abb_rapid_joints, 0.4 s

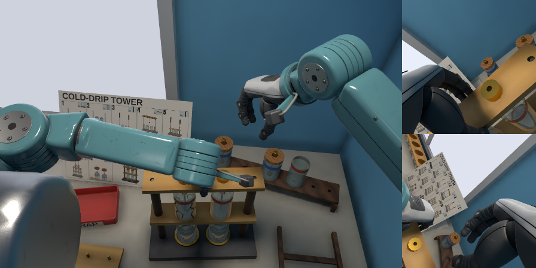R joints 143 66 -107 107 111 -73 7, 450 -276 461, 0 0 -100, 82 58 0, 31, tips 15 24 124, 24 70 125, 7 70 126. L joints 109 -22 -92 75 68 -96 103, 424 -180 305, 0 0 -100, -99 -14 0, 53, tips 15 -13 124, 24 -81 125, 7 -81 125. Torso joints 331. Base. Camera 15 -220 894, 68 8 -73, 12 -99 1
T_ROB_R: MoveAbsJ [142.8,66.2,-106.6,107.2,111.0,-72.6,7.4], vmax, fine, tool0;
T_ROB_R: g_MoveTo 30.6;
T_ROB_R: Set_thumb [14.8,24.1,124.3];
T_ROB_R: Set_index [23.7,69.7,125.1];
T_ROB_R: Set_middle [6.7,69.7,125.6];
T_ROB_L: MoveAbsJ [109.1,-22.2,-92.0,74.6,67.5,-95.8,103.4], vmax, fine, tool0;
T_ROB_L: g_MoveTo 52.9;
T_ROB_L: Set_thumb [15.4,-13.5,124.1];
T_ROB_L: Set_index [23.6,-81.5,125.2];
T_ROB_L: Set_middle [6.8,-81.2,125.0];
Set_torso [331.2];
Set_base [0.0,0.0,0.0];

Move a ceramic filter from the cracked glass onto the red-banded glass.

T_ROB_R: g_MoveTo 30.5;
T_ROB_R: Set_thumb [14.6,24.2,124.3];
T_ROB_R: Set_index [23.8,69.4,125.1];
T_ROB_R: Set_middle [6.7,69.6,125.6];
T_ROB_L: MoveAbsJ [110.3,-22.0,-90.5,74.1,68.1,-96.5,101.9], vmax, fine, tool0;
T_ROB_L: g_MoveTo 37.9;
T_ROB_L: Set_thumb [16.2,-31.0,121.4];
T_ROB_L: Set_index [22.8,-73.0,124.4];
T_ROB_L: Set_middle [6.5,-71.5,123.1];
